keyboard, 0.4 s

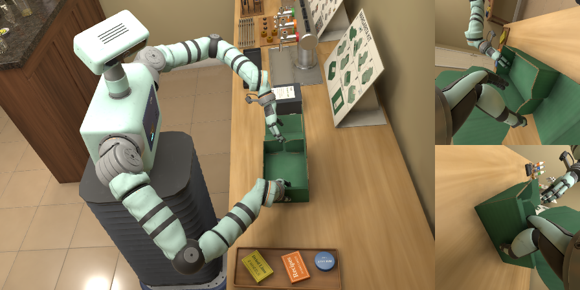R 46 1087 782, 45 89 -4, 8 0 100, 3, tips 12 33 102, 17 49 104, 1 49 103. L 53 1005 1015, 45 89 -7, 10 3 99, 72, tips 12 3 104, 17 -82 106, 4 -82 105. Base. Camera 1116, -13 71 70, 98 18 0

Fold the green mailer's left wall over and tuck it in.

R> a1 r2 s17 x3 L> d13 r29 w71 k9 j4
